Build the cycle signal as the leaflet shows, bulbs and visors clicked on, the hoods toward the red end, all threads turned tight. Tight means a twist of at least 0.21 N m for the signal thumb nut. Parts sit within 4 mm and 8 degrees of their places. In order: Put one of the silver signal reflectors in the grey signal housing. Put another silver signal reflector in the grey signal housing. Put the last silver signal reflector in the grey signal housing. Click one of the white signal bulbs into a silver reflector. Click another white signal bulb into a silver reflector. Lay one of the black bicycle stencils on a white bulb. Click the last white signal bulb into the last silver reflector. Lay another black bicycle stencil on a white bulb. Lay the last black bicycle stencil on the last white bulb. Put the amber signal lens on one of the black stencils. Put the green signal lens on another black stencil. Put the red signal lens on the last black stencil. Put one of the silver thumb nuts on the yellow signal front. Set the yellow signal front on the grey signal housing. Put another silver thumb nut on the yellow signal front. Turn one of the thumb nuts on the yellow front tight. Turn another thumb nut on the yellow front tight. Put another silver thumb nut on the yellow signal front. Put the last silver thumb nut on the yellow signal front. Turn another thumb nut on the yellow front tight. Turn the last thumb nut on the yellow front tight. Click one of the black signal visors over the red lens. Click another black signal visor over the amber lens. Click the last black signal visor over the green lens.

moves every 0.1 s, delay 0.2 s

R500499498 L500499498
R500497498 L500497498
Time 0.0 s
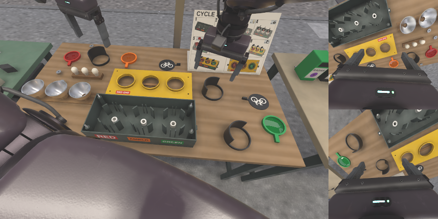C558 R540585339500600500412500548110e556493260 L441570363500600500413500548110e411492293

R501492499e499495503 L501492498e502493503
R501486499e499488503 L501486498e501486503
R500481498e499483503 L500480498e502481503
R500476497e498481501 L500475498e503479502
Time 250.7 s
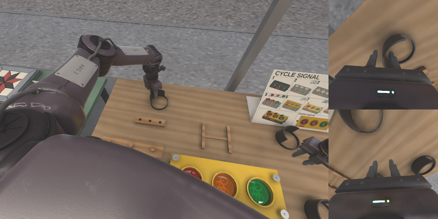C558 R645661279501600500565500424034e622562214 L483678390500600499565500424034e450567337

R507499447
R507499448
R507499452 L499499499
R506499460
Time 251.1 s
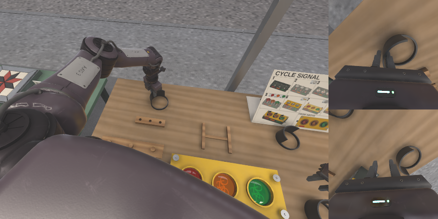C558 R648661256500600500565500424034e621558195 L483679390500600500565500424005e450567337

R503500477
R500499493
hold
hold
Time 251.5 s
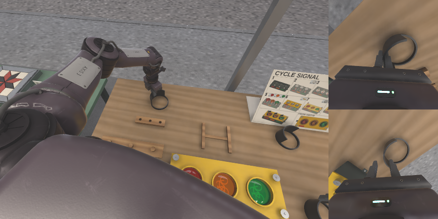C558 R650661245500600500565500424034e620555187 L483679391500600500565500424005e451567337

hold
hold
L498499498
R499499500
hold
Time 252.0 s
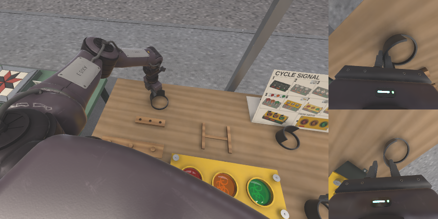C558 R650661245500600500565500424034e620555187 L483679390500600500565500424005e451567337

hold
hold
R500513499500501500500
R501528499500502501500
R500534499
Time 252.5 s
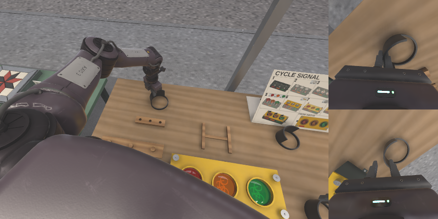C558 R650661245500600500564500423034e620556188 L483679390500600500565500424005e451567337

R499532499e502511517
R499523499
R499514499
R498506498
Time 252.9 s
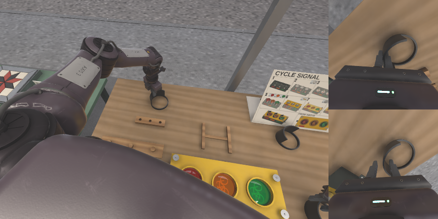C558 R651676245499600500563500423034e621561194 L483679390500600500565500424005e450567336

hold
R499499500
R499499500500500499466
hold
